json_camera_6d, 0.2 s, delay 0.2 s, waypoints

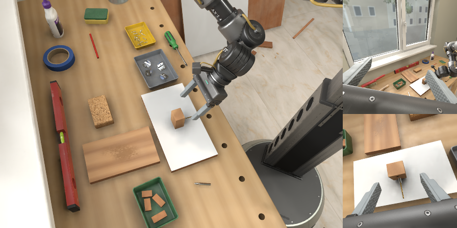R 59 -28 862, -57 58 58, -36 -81 46, 80. L 498 71 275, -97 -17 15, 23 -67 71, 110. Camera 1710, 3 -50 -86
{"right": {"position": [0.059, -0.028, 0.862], "rotation": [-0.736, -0.056, -0.675, -0.362, -0.810, 0.461], "gripper": 0.080}, "left": {"position": [0.498, 0.071, 0.275], "rotation": [0.027, -0.725, -0.688, 0.226, -0.666, 0.711], "gripper": 0.110}}

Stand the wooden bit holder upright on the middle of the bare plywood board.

{"right": {"position": [0.049, -0.015, 0.874], "rotation": [-0.736, -0.056, -0.674, -0.362, -0.809, 0.463], "gripper": 0.077}, "left": {"position": [0.499, 0.071, 0.275], "rotation": [0.027, -0.726, -0.687, 0.226, -0.665, 0.712], "gripper": 0.110}}
